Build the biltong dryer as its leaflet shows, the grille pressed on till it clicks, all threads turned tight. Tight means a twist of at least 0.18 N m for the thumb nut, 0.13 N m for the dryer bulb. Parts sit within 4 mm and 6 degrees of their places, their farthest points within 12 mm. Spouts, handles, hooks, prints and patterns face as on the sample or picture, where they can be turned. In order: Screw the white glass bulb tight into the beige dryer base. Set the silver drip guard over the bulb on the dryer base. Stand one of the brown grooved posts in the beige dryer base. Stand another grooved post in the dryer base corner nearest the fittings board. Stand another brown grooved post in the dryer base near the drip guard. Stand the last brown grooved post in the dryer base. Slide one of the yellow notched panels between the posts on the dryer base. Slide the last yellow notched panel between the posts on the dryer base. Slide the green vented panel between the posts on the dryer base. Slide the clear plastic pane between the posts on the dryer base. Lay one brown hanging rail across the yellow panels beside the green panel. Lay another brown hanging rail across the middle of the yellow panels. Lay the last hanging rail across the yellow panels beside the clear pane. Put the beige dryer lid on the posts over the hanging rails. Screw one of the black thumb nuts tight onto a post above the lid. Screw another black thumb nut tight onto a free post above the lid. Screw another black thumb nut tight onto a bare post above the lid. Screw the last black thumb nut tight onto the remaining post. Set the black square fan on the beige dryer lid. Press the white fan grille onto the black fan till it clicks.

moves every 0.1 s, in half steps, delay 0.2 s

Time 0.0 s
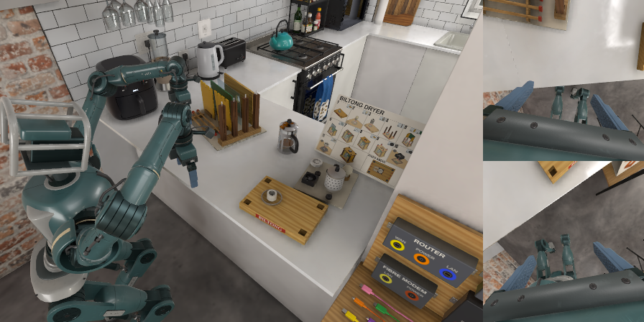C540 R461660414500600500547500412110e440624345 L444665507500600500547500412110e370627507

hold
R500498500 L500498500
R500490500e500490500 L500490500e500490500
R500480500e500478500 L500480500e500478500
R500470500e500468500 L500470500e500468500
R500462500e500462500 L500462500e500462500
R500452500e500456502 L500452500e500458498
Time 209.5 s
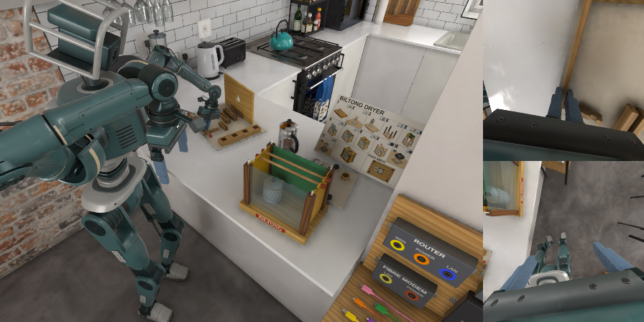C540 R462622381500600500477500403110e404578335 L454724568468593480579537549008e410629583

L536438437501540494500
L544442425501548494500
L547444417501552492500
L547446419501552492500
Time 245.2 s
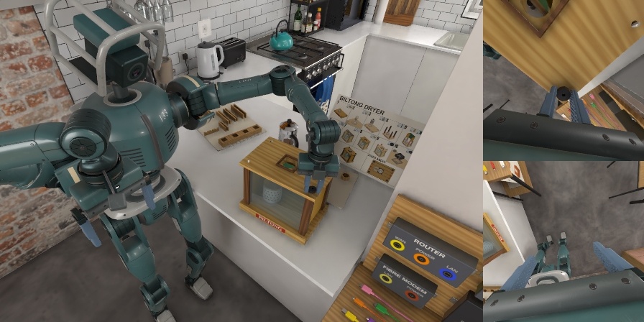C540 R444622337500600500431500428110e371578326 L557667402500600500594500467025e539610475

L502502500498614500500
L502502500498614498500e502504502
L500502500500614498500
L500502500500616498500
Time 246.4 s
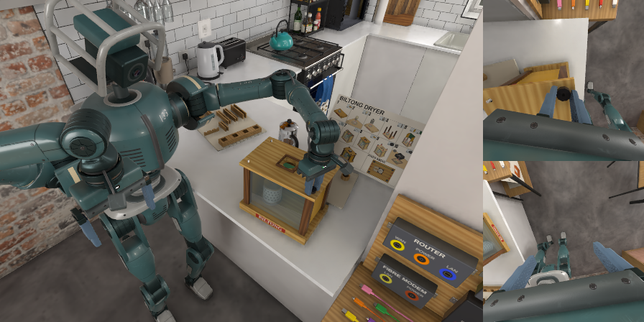C540 R444622337500600500431500428110e371577326 L557667402500600499410500457025e539614475

hold
hold
L500502500500498500510
L500502500500498500508
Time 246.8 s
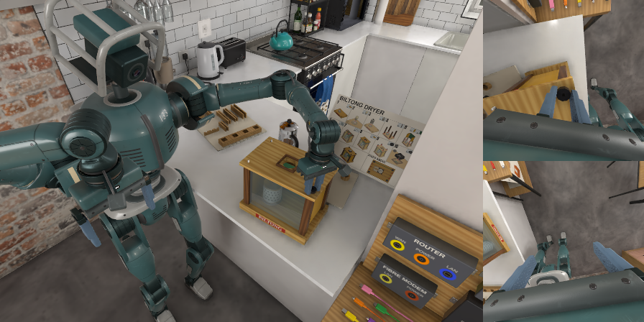C540 R444622337500600500431500428110e371577326 L557667402500600499409499459025e539614475

L500500500
hold
L500498500500494500500
L500498500500456500500e498488500
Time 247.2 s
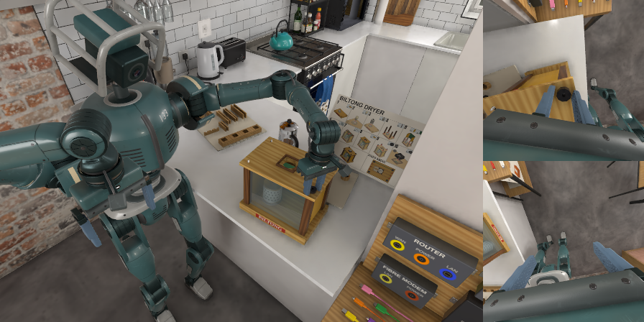C540 R444622337500600500431500428110e371577326 L557668402500600499409499458033e539614476

L500500500500414500500
L498500498500392500500
L500500500500388500500
L500500500500388500500
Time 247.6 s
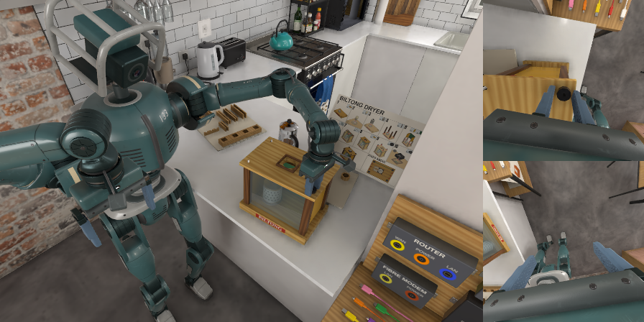C540 R444622337500600500431500428110e371578326 L557667402500600499441499419033e539612475

L500500500500388500500
L500500500500388502500e498490498
L500500500500388502500
L500498500500388500500
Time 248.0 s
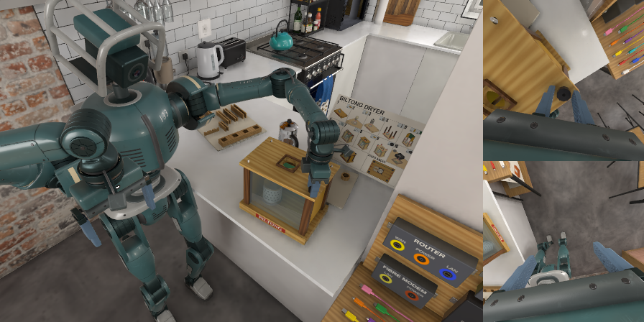C540 R444622337500600500431500428110e371578326 L557668402500600500517500401033e539611475

L500500500500390500500
L500500500500390500500
L500500500500388502500e498490498
L500500498500388502500
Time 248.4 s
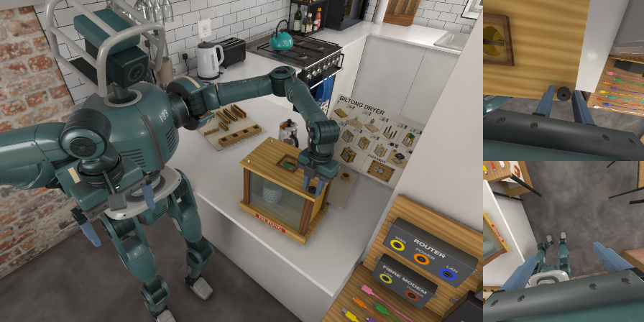C540 R444622337500600500431500428110e371578326 L557667402500600500583500444033e539611475

L502500498500388500500
L500500500500388500500
L500500500500388500500
L500500500500388500500e498490500
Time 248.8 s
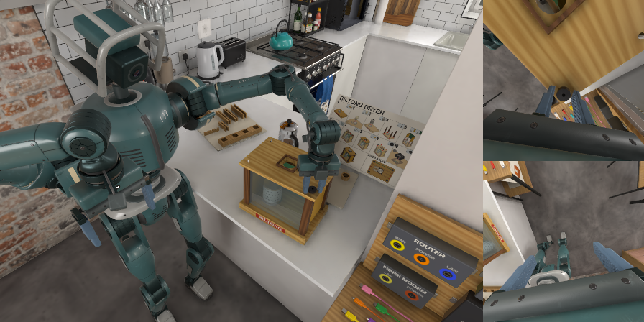C540 R444622337500600500431500428110e371578326 L558667402500600499598500522033e539609475

L500500500500388500500
L500500500500388502500
L500500500500390502500
L502500500500388500500e496486497
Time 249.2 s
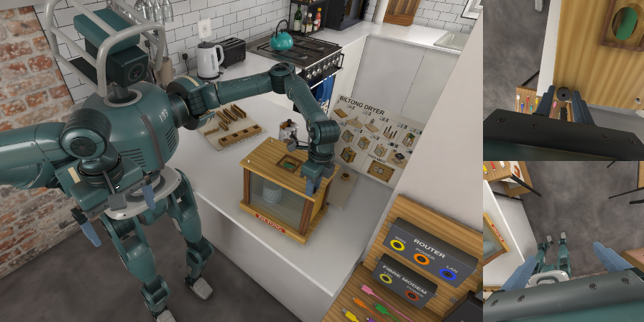C540 R444622337500600500431500428110e371577326 L557667402500600499560500580033e538608475

L500500500502388500500
L498500500502388500500
L500500500500388500500
L500500502500388500500
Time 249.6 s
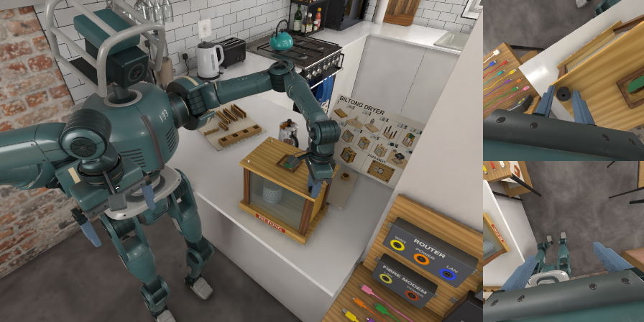C540 R444622337500600500431500428110e371578326 L558667402500600500474500597033e538605474

L500500502500388502500e498490500
L500500500500388502500
L500500500500394500500
L500500500500432500500
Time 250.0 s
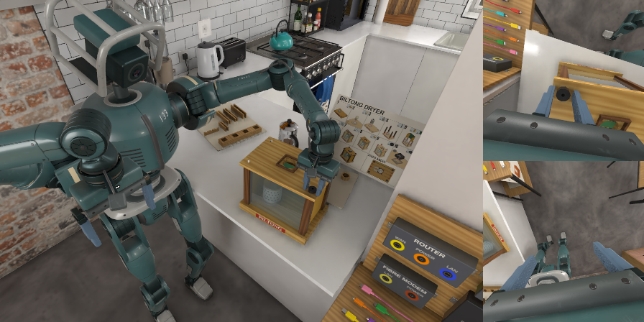C540 R444622337500600500431500428110e371577326 L558667402500600500412500548033e537604474

hold
hold
L500500500500500500496
hold
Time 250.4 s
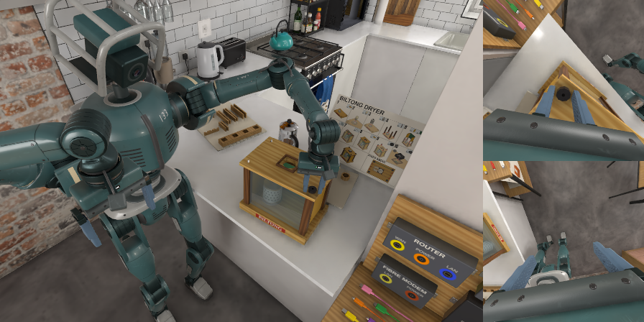C540 R444622337500600500431500428110e371577326 L558667402500600499402500520033e537603474

L500500500500500500496
L500500500500500500496
L500500500500500500496
L500500500500500500496
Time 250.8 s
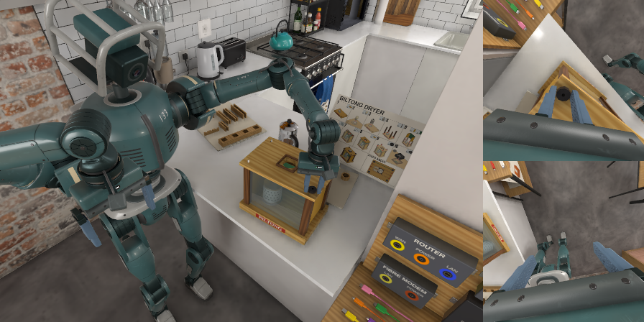C540 R444622337500600500431500428110e371577326 L557667402500600499402500520026e537603474

hold
L500500500500500500496
L500500500500508500500
L500500500500546500500
L500500500500586500500e500502500
L500500500500608500500
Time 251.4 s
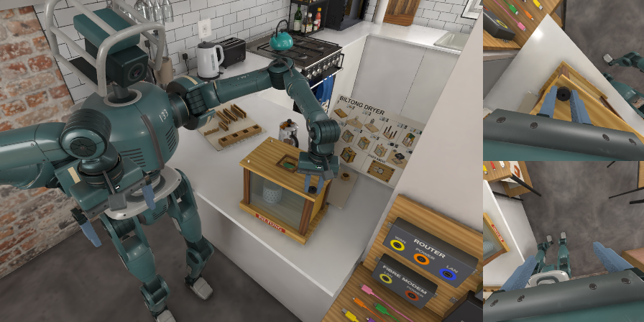C540 R444622337500600500431500428110e371577326 L557667402500600499405500532025e537604474

L500500500500612498500
L500500500500612498500
L500500500500612500500
L500500500500612500500e502506500
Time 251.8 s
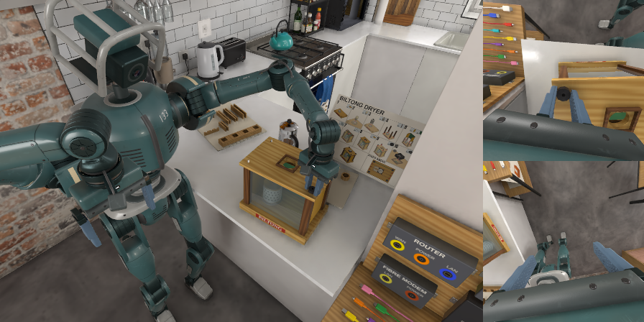C540 R444622337500600500431500428110e371578326 L557667402500600500456500590025e538605475

L500500500500614498500
L500500500500612498500
L500500500500612500500
L500500500500614500500e500502500
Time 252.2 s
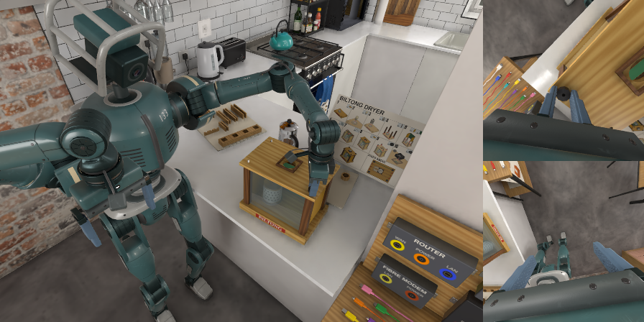C540 R444622337500600500431500428110e371577326 L557667402500600500535500594025e538607475

L500500500500614500500
L500500500500612500500
L500500500500612500500
L500500500500612498500
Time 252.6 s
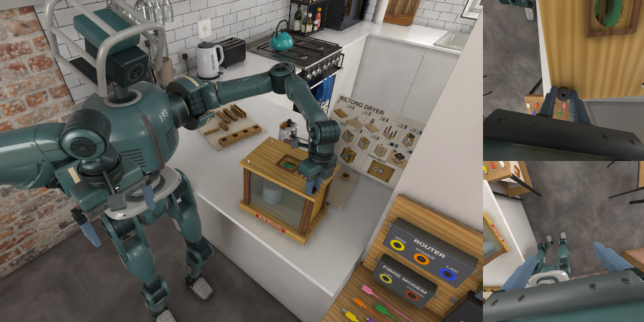C540 R444622337500600500431500428110e371578326 L557667402500600500592500539025e538608475

L500500500498612498500
L500500500500612500500e500502502
L500502500500614500500
L502500500500614498500
